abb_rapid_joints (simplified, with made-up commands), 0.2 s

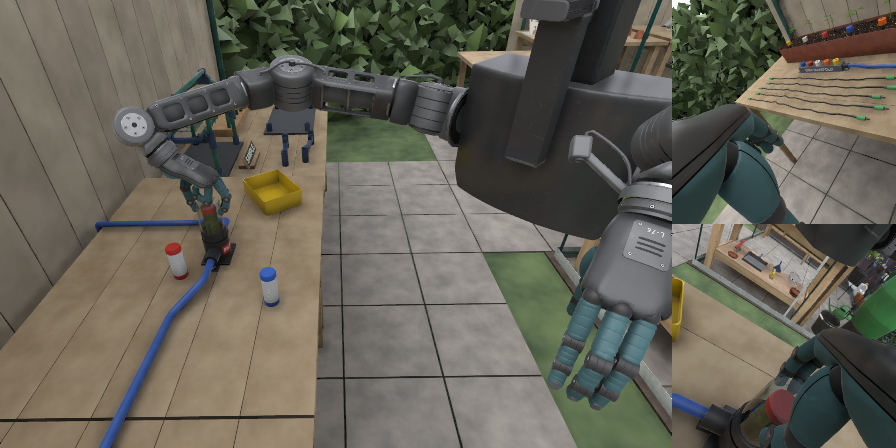R joints 107 57 -119 53 131 -112 -135, 497 -508 139, -1 -1 -100, -68 74 0, 45, tips 17 17 124, 25 77 125, 7 78 125, -10 43 56. L joints 94 64 -65 134 70 -99 80, 449 214 283, 11 -7 -99, -97 -24 -9, 96, tips 15 12 123, 21 -106 124, 4 -106 125, -13 -107 122. Torso joints 243. Camera 800 243 614, -56 -60 -57, -73 69 -1
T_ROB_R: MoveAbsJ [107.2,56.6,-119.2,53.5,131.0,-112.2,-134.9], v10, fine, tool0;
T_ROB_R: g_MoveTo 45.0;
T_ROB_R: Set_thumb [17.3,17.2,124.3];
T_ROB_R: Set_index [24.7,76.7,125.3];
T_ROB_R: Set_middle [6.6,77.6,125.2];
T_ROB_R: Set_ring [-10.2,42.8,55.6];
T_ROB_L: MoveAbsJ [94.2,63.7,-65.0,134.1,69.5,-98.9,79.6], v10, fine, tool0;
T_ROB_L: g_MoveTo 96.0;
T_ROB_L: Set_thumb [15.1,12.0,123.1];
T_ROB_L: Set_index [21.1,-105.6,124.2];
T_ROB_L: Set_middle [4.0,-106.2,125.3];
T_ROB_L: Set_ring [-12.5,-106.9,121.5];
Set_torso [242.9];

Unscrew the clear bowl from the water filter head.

T_ROB_R: MoveAbsJ [107.1,58.0,-118.5,54.1,132.7,-109.9,-129.3], v30, fine, tool0;
T_ROB_R: g_MoveTo 49.6;
T_ROB_R: Set_thumb [17.3,14.1,124.4];
T_ROB_R: Set_index [24.7,80.7,125.3];
T_ROB_R: Set_middle [6.6,81.2,125.2];
T_ROB_R: Set_ring [-10.1,42.4,55.9];
